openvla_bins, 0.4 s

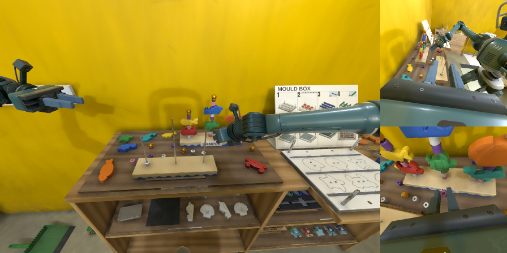R 120 46 546, -27 23 93, 92 -22 32, 16. L -356 -74 389, 99 16 3, -6 52 -85, 27. Base. Camera 410, 0 -86 -52

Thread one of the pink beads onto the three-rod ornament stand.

100 82 81 128 127 130 31 128 128 128 128 128 128 63 128 128 128
